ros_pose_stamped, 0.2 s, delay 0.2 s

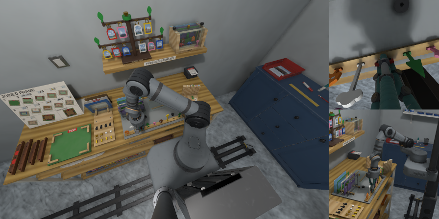R 391 202 41, 1 1 -100, 49 -87 -1, 12. Camera 5 145 862, 51 -18 -84, -34 -94 0
pose: {position: {x: 0.3914, y: 0.2022, z: 0.0411}, orientation: {x: -0.967, y: -0.255, z: -0.004, w: 0.004}}
gripper: {position: 0.0117}

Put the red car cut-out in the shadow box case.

pose: {position: {x: 0.3914, y: 0.2023, z: 0.0631}, orientation: {x: -0.967, y: -0.255, z: -0.004, w: 0.004}}
gripper: {position: 0.0000}
